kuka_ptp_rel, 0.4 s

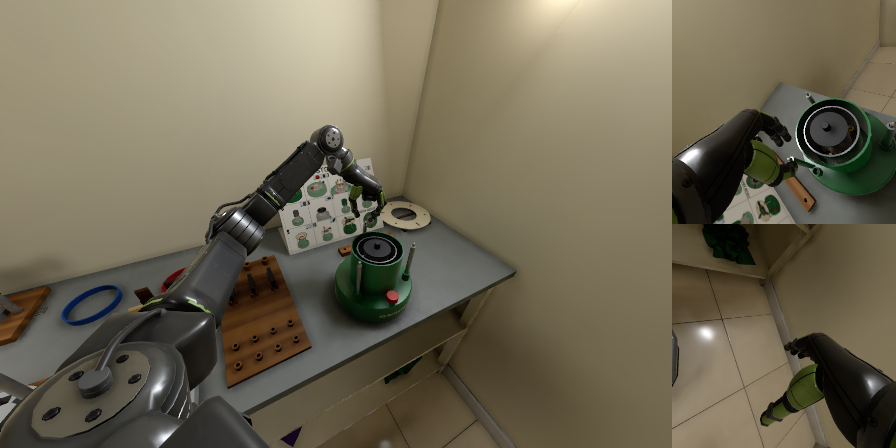R joints -25 13 -1 74 0 -19 0, 225 -325 511, -10 -20 -97, 99 7 -12, 96, tips 15 -12 123, 21 106 124, 4 106 125, -13 107 122, -28 104 102. L joints 75 42 -42 67 87 -89 -36, 587 280 1097, 0 -2 -100, -56 83 -1, 31, tips 15 -24 124, 24 -69 125, 6 -70 125, -10 -40 66, -21 -40 59. Torso joints 450. Base. Head 34 35. Camera 95 50 1437, 68 46 -57, 56 -83 0

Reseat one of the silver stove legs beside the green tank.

L: PTP_REL {A1 0.17, A2 -1.35, A3 -0.44, A4 -3.81, A5 -1.59, A6 1.42, A7 -1.32}
L: GRIP(30.6)
